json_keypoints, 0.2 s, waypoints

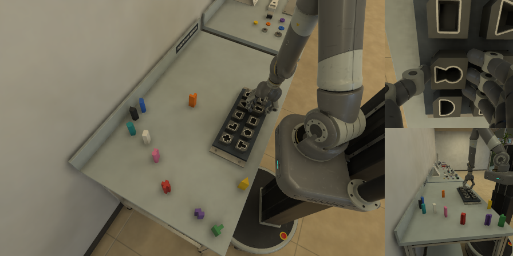R 175 -305 67, 5 0 -100, 94 -33 4, 48, tips 0 -37 175, 30 34 178, 0 35 178, -30 34 178. Base. Camera 417 410 927, 7 -52 -85, -98 -19 3
{"arm": {"points": [169.8, -305.7, 187.3, 143.1, -294.3, 66.0, 207.8, -316.6, 69.0], "thumb": [0.0, -37.0, 175.4], "index": [30.3, 34.1, 177.7], "middle": [0.0, 34.8, 178.2], "ring": [-30.3, 33.5, 177.7]}, "base": [0.0, 0.0, 0.000]}

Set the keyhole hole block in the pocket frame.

{"arm": {"points": [169.7, -305.6, 181.2, 150.0, -296.8, 60.1, 200.9, -314.3, 62.6], "thumb": [0.0, -19.8, 171.1], "index": [30.3, 25.7, 175.9], "middle": [0.0, 24.0, 176.1], "ring": [-30.3, 24.3, 175.8]}}
